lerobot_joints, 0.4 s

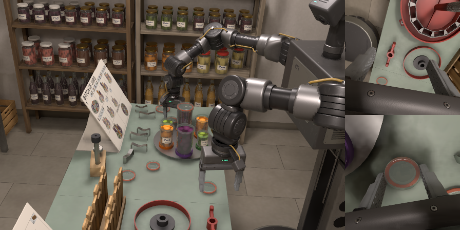R joints 90 47 -123 78 -58 7 -120, 540 -459 18, 0 0 -100, 89 -46 0, 57. L joints 131 45 -128 103 -78 25 50, 503 389 299, 0 0 -100, 100 -1 0, 87. Torso joints 735. Base. Camera 741 1193 993, -11 -86 -50, -99 10 4
{"right_j1.pos": 90.1, "right_j2.pos": 47.2, "right_j3.pos": -123.0, "right_j4.pos": 78.1, "right_j5.pos": -57.6, "right_j6.pos": 6.6, "right_j7.pos": -119.8, "right_grip.pos": 52, "left_j1.pos": 130.7, "left_j2.pos": 45.5, "left_j3.pos": -127.8, "left_j4.pos": 102.9, "left_j5.pos": -77.6, "left_j6.pos": 25.3, "left_j7.pos": 50.1, "left_grip.pos": 79, "t1.pos": 735.0, "forward.pos": 0.0, "left.pos": 0.0, "turn_left.pos": 0.0}

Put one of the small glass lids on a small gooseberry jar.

{"right_j1.pos": 91.7, "right_j2.pos": 47.8, "right_j3.pos": -122.8, "right_j4.pos": 79.7, "right_j5.pos": -59.1, "right_j6.pos": 6.6, "right_j7.pos": -119.3, "right_grip.pos": 43, "left_j1.pos": 130.8, "left_j2.pos": 45.6, "left_j3.pos": -127.8, "left_j4.pos": 103.0, "left_j5.pos": -77.6, "left_j6.pos": 25.3, "left_j7.pos": 50.1, "left_grip.pos": 79, "t1.pos": 735.1, "forward.pos": 0.1, "left.pos": 0.0, "turn_left.pos": 0.0}
